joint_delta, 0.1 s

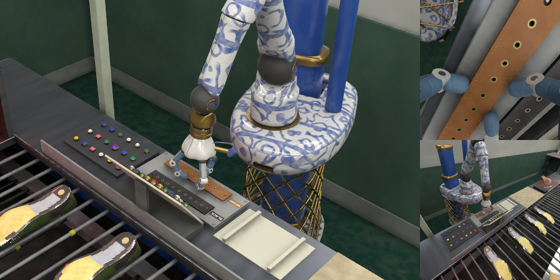R joints 1 20 -18 138 17 17 -16, 377 -104 7, 10 -5 -99, 95 -30 11, 46, tips 0 -34 134, 24 16 132, -24 16 132. Torso joints 465. Base. Camera 1563 471 1068, -75 -34 -57, -42 91 2

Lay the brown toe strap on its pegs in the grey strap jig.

R493491493502493506506503t500499502i502500500m499500500 B500500500
